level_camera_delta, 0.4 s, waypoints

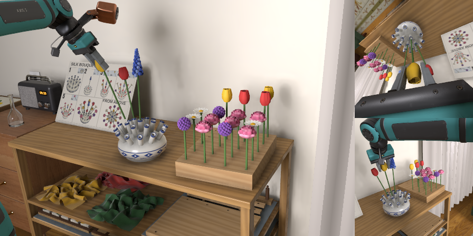R -269 234 1216, 50 84 22, -63 17 76, 34. Base. Camera 570, -2 34 94, 100 6 0

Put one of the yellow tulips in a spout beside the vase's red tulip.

R503512500500500500490 B500500500
